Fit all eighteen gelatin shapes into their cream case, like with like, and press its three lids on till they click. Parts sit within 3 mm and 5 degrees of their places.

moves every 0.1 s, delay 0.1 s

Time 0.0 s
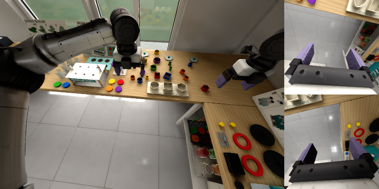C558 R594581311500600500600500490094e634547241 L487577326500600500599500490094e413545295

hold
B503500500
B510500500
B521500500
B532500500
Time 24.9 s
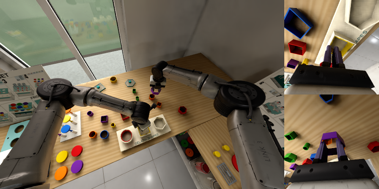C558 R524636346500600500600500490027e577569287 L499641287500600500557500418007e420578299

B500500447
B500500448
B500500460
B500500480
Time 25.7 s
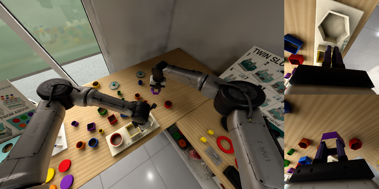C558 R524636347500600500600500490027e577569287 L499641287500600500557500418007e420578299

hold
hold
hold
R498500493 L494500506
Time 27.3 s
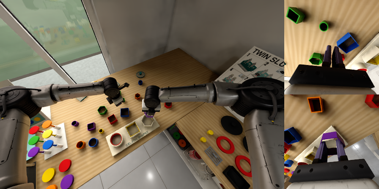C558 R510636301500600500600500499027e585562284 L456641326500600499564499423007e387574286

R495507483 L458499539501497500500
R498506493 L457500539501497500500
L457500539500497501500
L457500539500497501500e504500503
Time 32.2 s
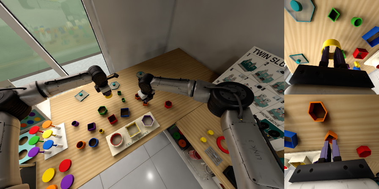C558 R507643330500600500582500557008e572571288 L443636336499600500555501416016e383572284

L541500462500508500500
L541500462499507500500
L541500463499507500500
L540500462499508500500
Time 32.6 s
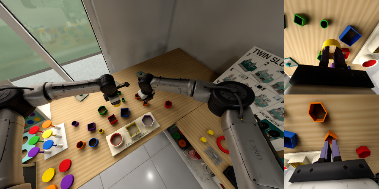C558 R507643330500600500582500557008e572570288 L460636320499600500546501411016e388572287

L540500462500508500500e525501514
L540500462500507499500e527500514
L540500462500507499500e530501514
L540500463499507500500e535501515
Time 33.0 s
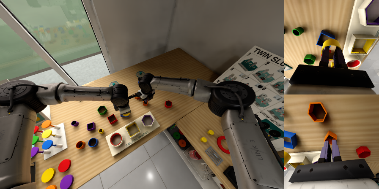C558 R507642330500600500582500557008e572570288 L477635304500600501536501407016e398572292

L540501463499508500500
L540501462500508500500
L539498462500507500500
L536501465500506500500
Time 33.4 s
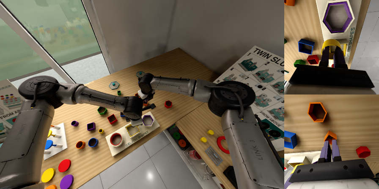C558 R507642330500600500582500557008e572570288 L493636288500600500525500403016e414573298

L533502469499505500500
L525503477499504500500
L516503485
L507502493500501499500
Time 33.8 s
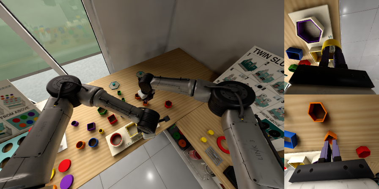C558 R507642330500600500582500557008e572570288 L507636275499600500518500402016e430576301

L502501497
hold
hold
hold
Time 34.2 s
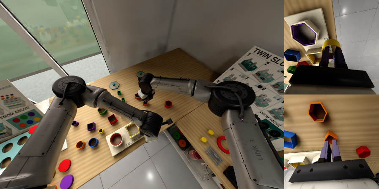C558 R507642330500600500582500557008e572570288 L509637273500600500517500401016e433577301

B500500501
B500500504
B500500507
B500500509
B500500511
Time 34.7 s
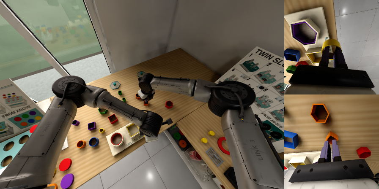C558 R507642330500600500582500557008e573570288 L509637273500600500517500401016e433577301

B500500513
B500500515
B500500516
B500500517
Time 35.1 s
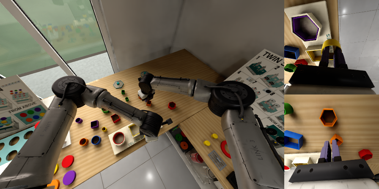C558 R507642330500600500582500557008e572570288 L509637273500600500517500401016e433577301

B500500518
B500500518
B500500517
B500500515
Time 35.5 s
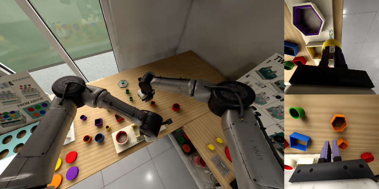C558 R507642330500600500582500557008e573570288 L509637273500600500517500401016e433577301

B500500514
B500500513
B500500511
B500500509
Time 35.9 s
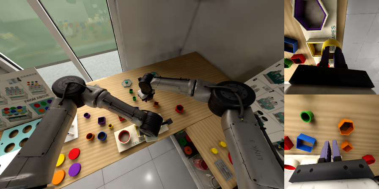C558 R507642330500600500582500557008e573570288 L509637273500600500517500401016e433577301

B500500506
hold
B500500501
B500500502
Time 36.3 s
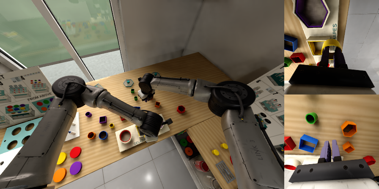C558 R507642330500600500582500557008e572570288 L509637273500600500517500401016e433577301

B500500505
B500500508
B500500511
B500500513
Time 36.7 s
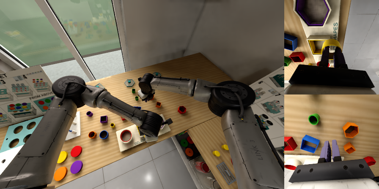C558 R507642330500600500582500557008e573570288 L509637273500600500517500401016e433577301

B500500514
B500500515
B500500516
B500500517
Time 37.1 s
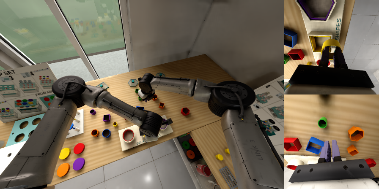C558 R507642330500600500582500557008e572570288 L509637273500600500517500401016e433577301

B500500518
B500500518
B500500517
B500500515
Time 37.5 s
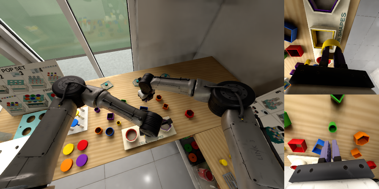C558 R507642330500600500582500557008e573570288 L509637273500600500517500401016e433577301

B500500513
B500500511
B500500509
B500500507
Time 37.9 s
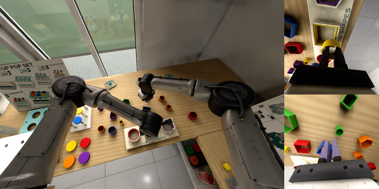C558 R507642330500600500582500557008e573570288 L509637273500600500517500401016e433577301

B500500505
hold
B500500502
B500500504
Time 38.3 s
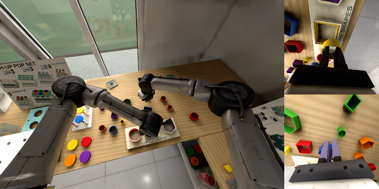C558 R507642330500600500582500557008e572570288 L509637273500600500517500401016e433577301

B500500507
B500500509
B500500511
B500500513
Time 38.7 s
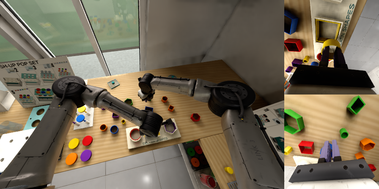C558 R507642330500600500582500557008e573570288 L508637273500600500517500401016e433577301

B500500515
B500500516
B500500517
B500500518
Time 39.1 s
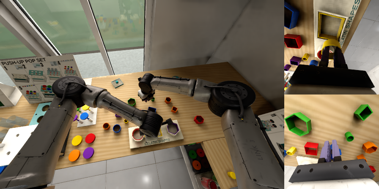C558 R507642330500600500582500557008e573570288 L509637273500600500517500401016e433577301

B500500518
B500500517
B500500516
B500500514
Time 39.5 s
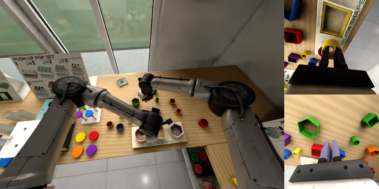C558 R507642330500600500582500557008e572570288 L508637273500600500517500401016e433577301

B500500513
B500500511
B500500509
B500500506
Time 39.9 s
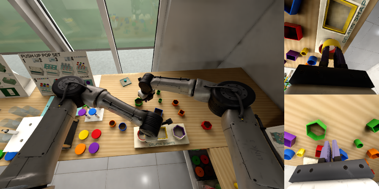C558 R507642330500600500582500557008e573570288 L508637273500600500517500401016e433577301

B500500503
B500500502
B500500504
B500500507
